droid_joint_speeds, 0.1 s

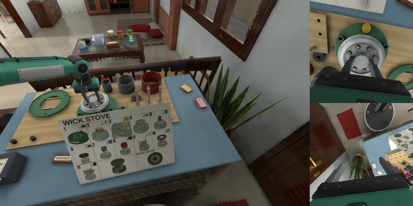R joints 164 71 -126 110 -57 115 -140, 390 -426 543, 0 0 -100, 0 100 0, 110. L joints 99 45 -117 86 98 -69 48, 656 325 145, 1 0 -100, -18 98 0, 48. Torso joints 687. Base. Head 0 47. Camera 135 -1 677, 68 0 -73, 0 -100 0

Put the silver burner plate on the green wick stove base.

[0.00, 0.00, 0.00, 0.00, 0.00, 0.00, 0.00, 0.00, -0.09, -0.02, 0.00, -0.03, -0.04, 0.07, 0.01, 0.65, 0.000, 0.000, 0.000, 0.00, 0.00, 0.00]
